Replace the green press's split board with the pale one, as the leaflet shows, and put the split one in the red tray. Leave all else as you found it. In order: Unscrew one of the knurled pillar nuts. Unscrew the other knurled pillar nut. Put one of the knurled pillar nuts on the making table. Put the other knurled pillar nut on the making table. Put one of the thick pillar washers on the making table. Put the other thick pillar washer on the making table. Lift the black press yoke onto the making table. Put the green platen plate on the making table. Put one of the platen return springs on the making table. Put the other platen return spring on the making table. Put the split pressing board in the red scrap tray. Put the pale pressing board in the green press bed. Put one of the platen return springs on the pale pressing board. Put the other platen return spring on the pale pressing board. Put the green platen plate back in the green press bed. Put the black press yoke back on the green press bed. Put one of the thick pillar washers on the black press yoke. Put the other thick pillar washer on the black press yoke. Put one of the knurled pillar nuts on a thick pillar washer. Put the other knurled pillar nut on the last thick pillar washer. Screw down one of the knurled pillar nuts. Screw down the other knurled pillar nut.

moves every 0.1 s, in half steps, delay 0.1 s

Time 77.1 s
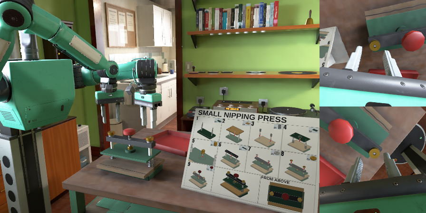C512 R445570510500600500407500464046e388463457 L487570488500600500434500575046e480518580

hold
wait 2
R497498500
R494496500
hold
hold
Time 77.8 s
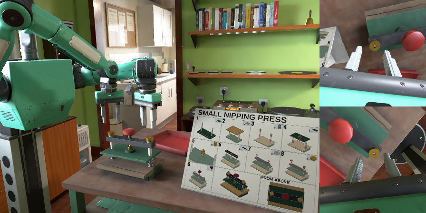C512 R445569510500600500407500464046e388463456 L487570488500600500434500575046e480518580

hold
R495504506 L499504504
R494512510 L498510509
R492524512 L498524511
R491538511 L498538511
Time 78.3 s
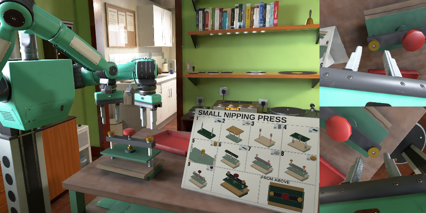C512 R444571512500600500407500464046e389463457 L487571489500600500434500575046e480519581

R493548508 L498548509
R496550502 L499546502
R497538500 L498536499
R498524499 L497522500
L494510500
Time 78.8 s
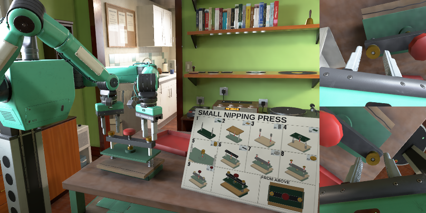C512 R444583513500600500407500464046e394468460 L487583490500600500434500575046e481525583

hold
R497498500 L497498500
R497498500500500500478 L498498499500500500478
hold
L497498500
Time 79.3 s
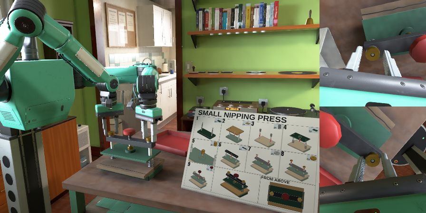C512 R444584513500600500407500464029e395468461 L487584490500600500434500575028e481526583

hold
hold
R497498500500500500494
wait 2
R497500500500450500500 L497496500500450500500
R497500500500400500500 L497496500500400500500
R498500499501382498500 L497496500500382500500
R500500500501384498500 L497496500500384500500
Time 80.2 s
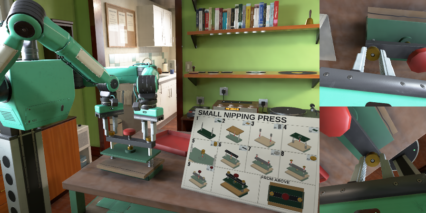C512 R443584513499600500427499432029e396472456 L487584490500600500411500545028e481526583

R500500500501384498500 L497496500500386500500e498492499
R502500501501384498500e509544465 L497496500500386500500
R500500503501382498500 L497496500500382500500
R500500503501382498500 L497496500500382500500
R500500503501382498500 L497496500500384500500
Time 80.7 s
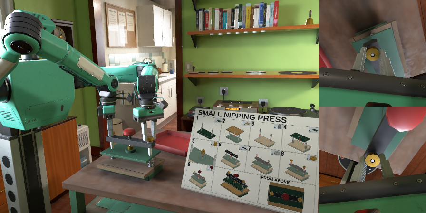C512 R443584512500600500539500408029e398486444 L487584490500600500427500432028e481524583

R499500504500382500500e507540477 L497496500500382500500
R499500504500382500500 L497496500500382500500
R499500504502382501500 L497496500500384500500
R498500506502382501500e504536483 L497496500500384500500
R496500505503398500510 L497496500500398500511
